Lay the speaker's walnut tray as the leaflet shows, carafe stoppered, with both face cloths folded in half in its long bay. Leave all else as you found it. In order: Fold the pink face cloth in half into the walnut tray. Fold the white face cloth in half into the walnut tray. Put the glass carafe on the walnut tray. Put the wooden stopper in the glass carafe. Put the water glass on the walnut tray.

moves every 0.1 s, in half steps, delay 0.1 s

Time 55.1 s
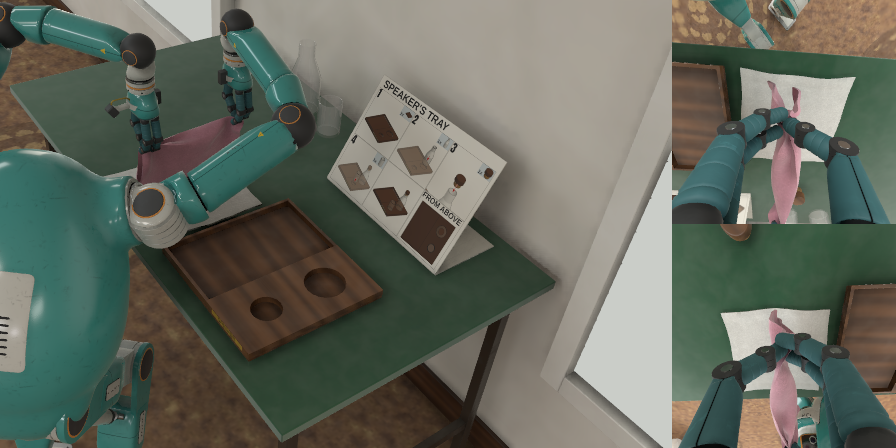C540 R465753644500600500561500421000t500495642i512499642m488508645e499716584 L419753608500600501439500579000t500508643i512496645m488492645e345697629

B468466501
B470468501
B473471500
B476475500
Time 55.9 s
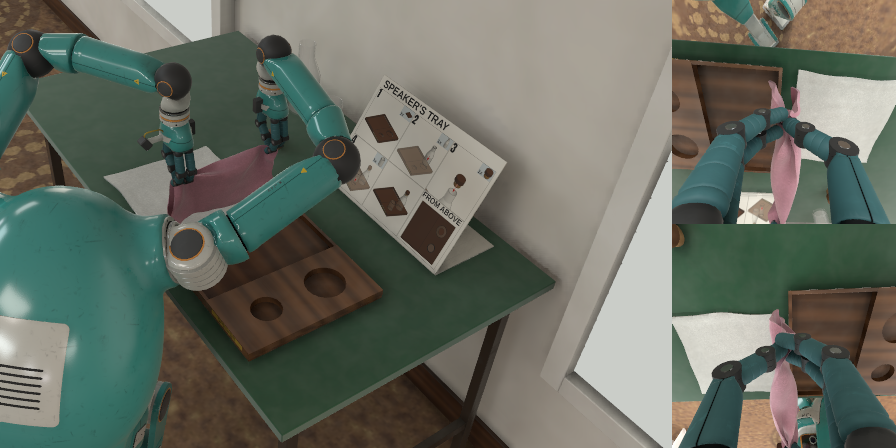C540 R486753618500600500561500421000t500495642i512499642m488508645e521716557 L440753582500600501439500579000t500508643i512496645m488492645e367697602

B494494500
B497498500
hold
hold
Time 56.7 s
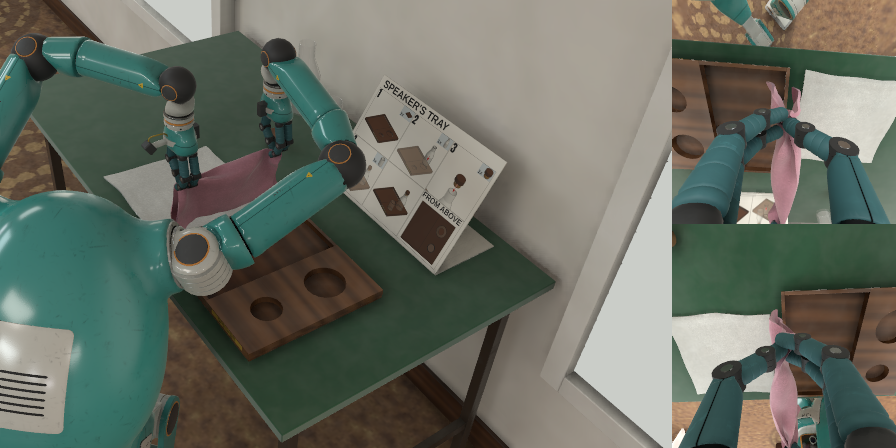C540 R488753616500600500561500421000t500495642i512499642m488508645e523716554 L442753580500600500439500579000t500508643i512496645m488492645e370697598

hold
hold
hold
hold
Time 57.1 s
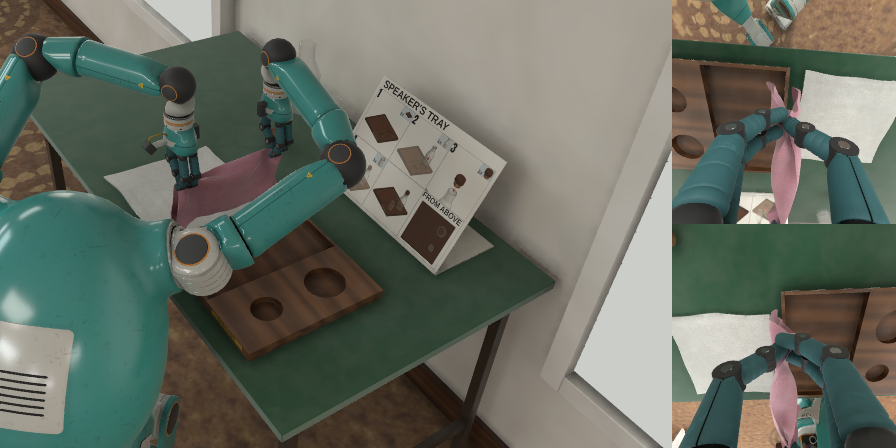C540 R488753616500600500561500421000t500495642i512499642m488508645e523716554 L442753580500600500439500579000t500508643i512496645m488492645e370697598

R505512496 L503512496
R508526489500502500500 L506526493500502500500
R514540482 L511540486
R519548475500502500500 L515550480
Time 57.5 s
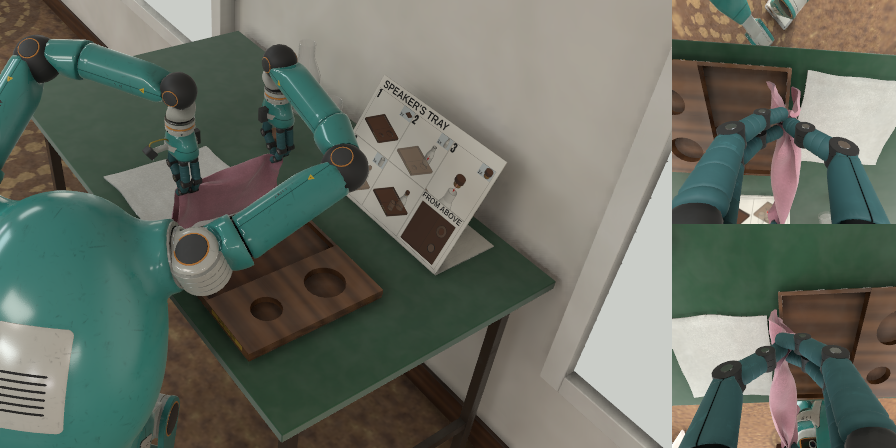C540 R489757615500600500561500421000t500495642i512499642m488508645e525717552 L442757579500600500439500580000t500508643i512496645m488492645e370698599

R525550468 L521552474500502500500
R526548466 L525548468
R527546463 L526546466
R527544463 L527544463
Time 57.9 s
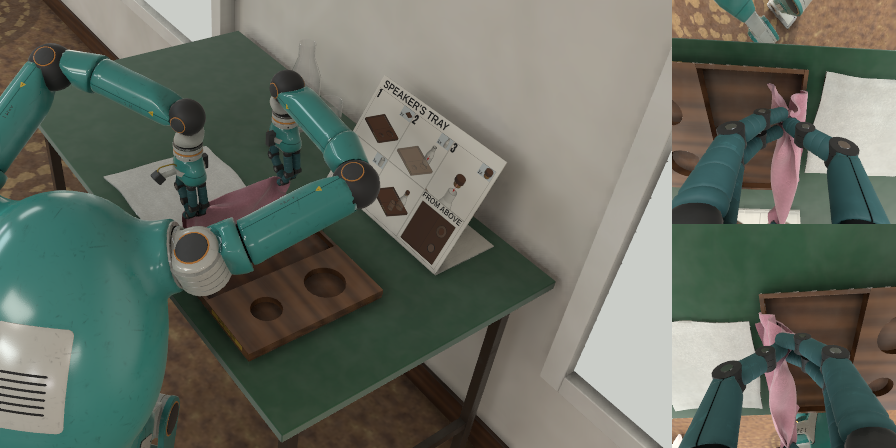C540 R494768608500600500560500420000t500495642i512499642m488508645e530721544 L447768573500600500440500580000t500508643i512496645m488492645e377702598

R527544463 L527544463
R529544462498502501500 L528544465
R529544462 L527544463
R528542465 L527544463
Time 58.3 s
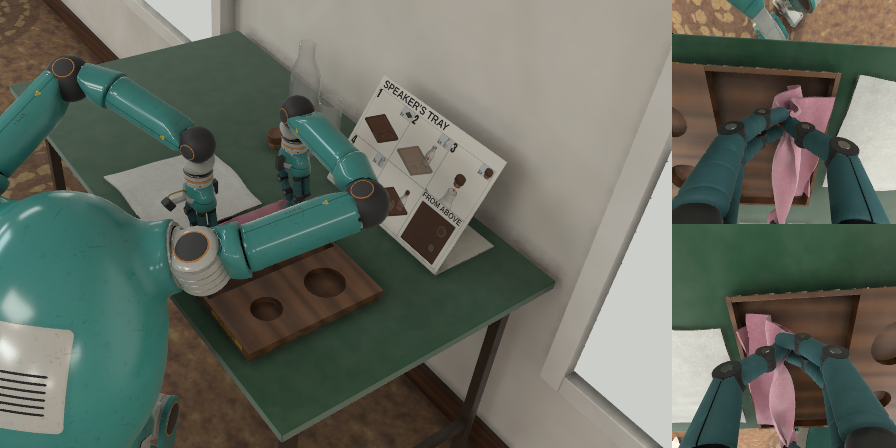C540 R500778599500600500560500420000t500495642i512499642m488508645e535724534 L453778564500600500440500580000t500508643i512496645m488492645e386705595

R528542465 L528542465
R526540466 L526540466
R523534469 L523534469
R520528473 L519528475
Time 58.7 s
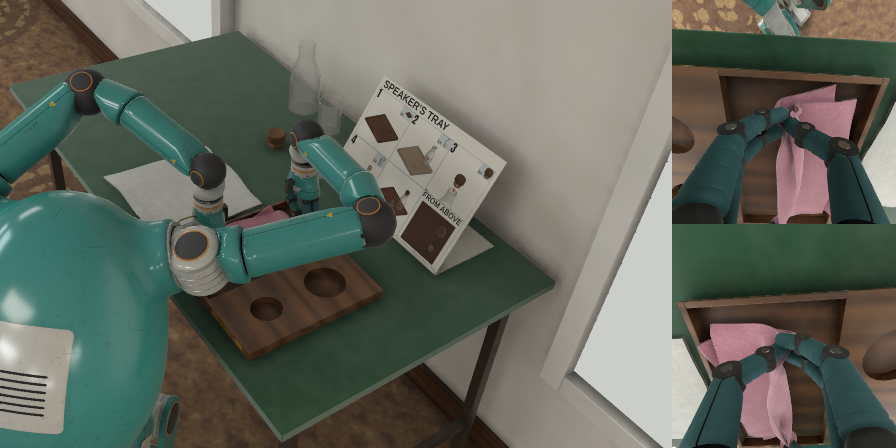C540 R506787592500600500560500420000t500495642i512499642m488508645e538727525 L459787557500600500440500580000t500508643i512496645m488492645e395710591

R516522477 L517522479
R514518482 L515518480
R511512486 L510512484
R508508489 L506508490
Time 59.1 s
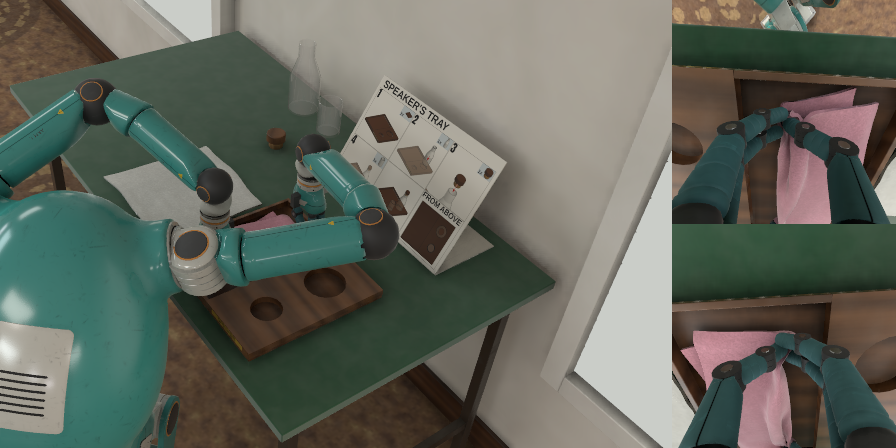C540 R510792587500600500560500420000t500495642i512499642m488508645e539728519 L463791552500600500440500580000t500508643i512496645m488492645e400713587

hold
L501504497
hold
hold
R498498501 L502500499
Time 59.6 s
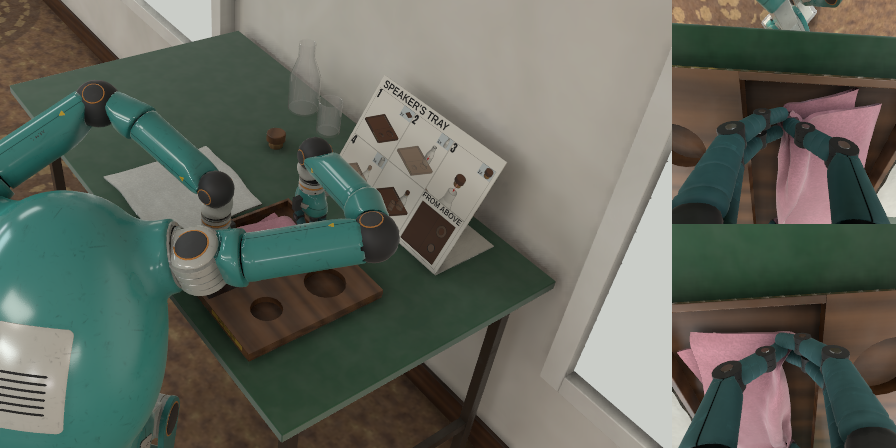C540 R510792586500600500560500420000t500495642i512499642m488508645e539729517 L463792551500600500440500580000t500507643i512496645m488492645e401713586

R497498504500498500500 L503498496
R494498507500496500500 L506498493500496500500
R493498508500494500500t500517490 L508498489500494500500
R491500509500492500500 L510498489500494500500
